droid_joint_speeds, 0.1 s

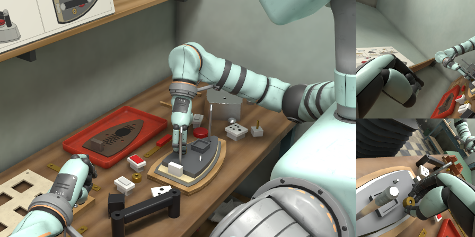R joints 51 45 -21 94 -130 125 69, 485 -190 48, 0 0 -100, -38 93 0, 15, tips 12 26 104, 20 54 105, 5 52 105. L joints 33 79 -35 125 13 24 47, 451 131 166, 33 -78 -53, -20 49 -85, 0, tips 18 -37 67, 15 -39 104, 5 -37 62. Torso joints 173. Base. Camera -43 596 650, 50 -72 -49, -82 -58 3

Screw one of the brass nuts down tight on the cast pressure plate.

[1.04, 0.17, -1.45, -0.67, 0.20, 0.83, -2.49, 0.80, 0.000, 0.000, 0.000, 0.001, 0.010, 0.000, 0.000, 0.000, 0.000, 0.01, 0.00, 0.00, 0.00, 0.00, 0.00, 0.01, 1.00, 0.000, 0.000, 0.000, 0.000, 0.000, 0.000, 0.000, 0.000, 0.000, -0.002, 0.000, 0.000, 0.00]
